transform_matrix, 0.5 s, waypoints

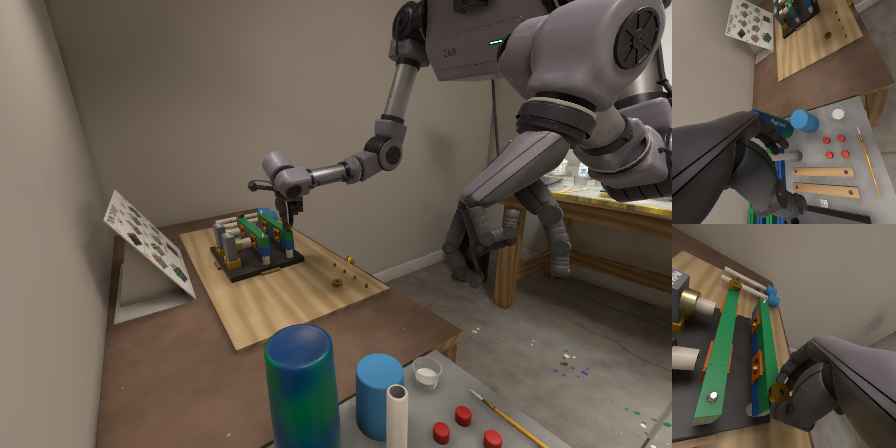R 403 -398 143, 0 0 -100, -54 -84 0, 22, tips 14 28 124, 22 66 125, 5 64 125, -12 43 56, -28 40 51. L 450 343 298, 4 38 -93, -52 80 30, 65, tips 15 -7 125, 24 -86 125, 5 -87 125, -11 -40 66, -27 -37 60. Base. Camera 772 510 466, -49 -81 -32, -84 53 -5
right matrix: 0.842 -0.539 -0.004 0.403 -0.539 -0.842 0.002 -0.398 -0.004 0.001 -1.000 0.143; gripper: 0.022; thumb: 0.014 0.028 0.124; index: 0.022 0.066 0.125; middle: 0.005 0.064 0.125; ring: -0.012 0.043 0.056; little: -0.028 0.040 0.051
left matrix: -0.853 -0.520 0.043 0.450 -0.468 0.799 0.377 0.343 -0.230 0.301 -0.925 0.298; gripper: 0.065; thumb: 0.015 -0.007 0.125; index: 0.024 -0.086 0.125; middle: 0.005 -0.087 0.125; ring: -0.011 -0.040 0.066; little: -0.027 -0.037 0.060
base: 0.000 0.000 0.000

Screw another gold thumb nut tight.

right matrix: 0.988 -0.153 -0.005 0.404 -0.153 -0.988 -0.004 -0.399 -0.004 0.004 -1.000 0.142; gripper: 0.030; thumb: 0.014 0.023 0.124; index: 0.022 0.070 0.125; middle: 0.005 0.068 0.125; ring: -0.012 0.042 0.056; little: -0.027 0.039 0.052
left matrix: -0.853 -0.520 0.042 0.450 -0.469 0.800 0.376 0.343 -0.229 0.301 -0.926 0.298; thumb: 0.015 -0.007 0.124; index: 0.024 -0.086 0.126; middle: 0.005 -0.088 0.125; ring: -0.011 -0.040 0.065
